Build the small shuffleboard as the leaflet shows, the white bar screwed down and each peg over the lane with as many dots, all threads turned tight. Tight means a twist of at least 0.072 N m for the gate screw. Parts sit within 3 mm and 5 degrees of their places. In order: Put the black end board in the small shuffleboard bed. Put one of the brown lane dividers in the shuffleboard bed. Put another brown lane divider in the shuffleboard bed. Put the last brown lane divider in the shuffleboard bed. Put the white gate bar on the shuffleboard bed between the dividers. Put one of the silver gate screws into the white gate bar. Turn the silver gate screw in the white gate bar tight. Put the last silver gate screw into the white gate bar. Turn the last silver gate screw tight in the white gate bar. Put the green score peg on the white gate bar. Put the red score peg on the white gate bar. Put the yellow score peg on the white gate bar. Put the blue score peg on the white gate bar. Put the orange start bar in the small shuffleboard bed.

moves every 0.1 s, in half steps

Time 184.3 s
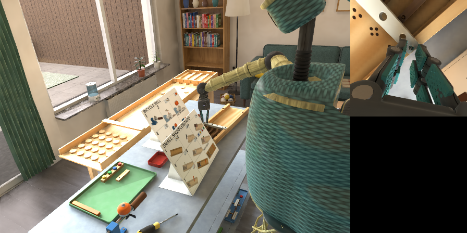C526 R533715667501600501400501499017e633609622

R486500497499400502500e495506503
R487500494500398500500e493504502
R490500492500404500483e492502499
R494500494500440500500e496500501
R497500497500478500500e501500498
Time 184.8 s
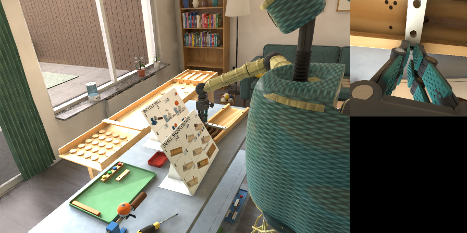C526 R530716667500600501428501431008e631609622

hold
R501500498500504500500
R504500501501538498500
R509500503501578498500
R512500502503598499500
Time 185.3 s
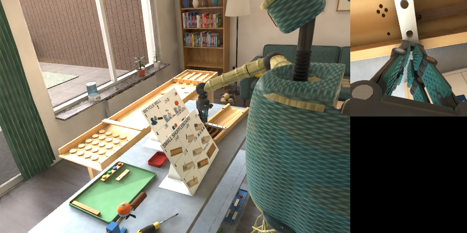C526 R531716667500600501407501463008e632609622

R513500500503602499500
R513500498501602498500e511502499
R512500496500600500500e513504498
R511500493500600500500e511502497
R510500491501600498500
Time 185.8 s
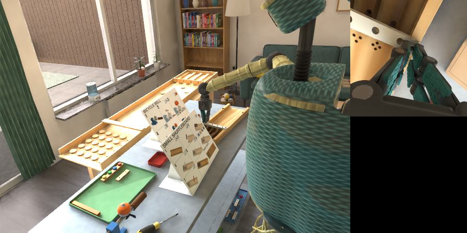C526 R535716667501600500417500555008e635609622

R508500488501602498500
R504500487501602498500
R503500486500600500500
R501500485500598500500
R498500487500598500500e506504500
